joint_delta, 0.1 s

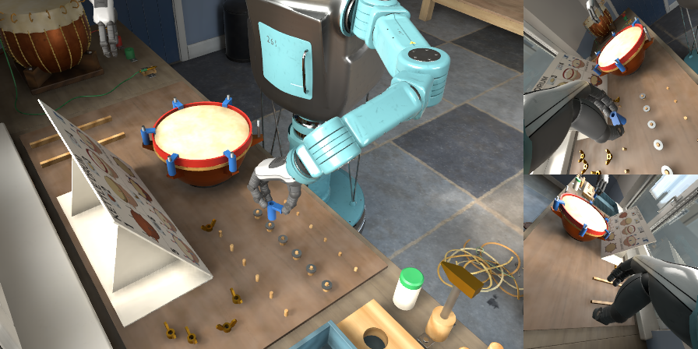R joints 69 71 -34 107 99 -80 -20, 499 -330 212, 0 0 -100, 62 79 0, 60, tips 15 9 124, 21 84 125, 4 84 125. L joints 109 55 -96 58 130 -81 -78, 591 378 162, 1 0 -100, -21 98 0, 28, tips 15 -26 124, 23 -68 125, 7 -68 125. Torso joints 188. Base. Camera 1046 800 790, -52 -53 -67, -71 71 -1

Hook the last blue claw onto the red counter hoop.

R499500500500500500500501t500500500i500499500m500500500 L494466523501503408401485t500493498i499503499m500504499 B500500500
